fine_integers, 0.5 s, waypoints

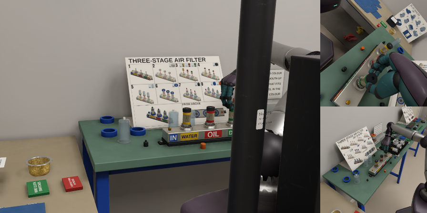R 512 -241 121, 0 0 -100, -7 100 0, 20, tips 16 30 124, 23 65 125, 6 65 124, -10 40 65, -21 39 58. Base. Camera -508 519 409, 88 -41 -23, -41 -91 2
51202,-24070,12125,1126,-31394,-42,2001,1579,2956,12366,2335,6459,12455,583,6456,12438,-957,4000,6483,-2111,3935,5821,0,0,0

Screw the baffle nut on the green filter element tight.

51148,-24098,12122,-7654,-30488,65,426,1786,5445,11448,2194,5230,12052,574,5238,11926,-946,3985,5919,-2055,3931,5371,9,-20,1
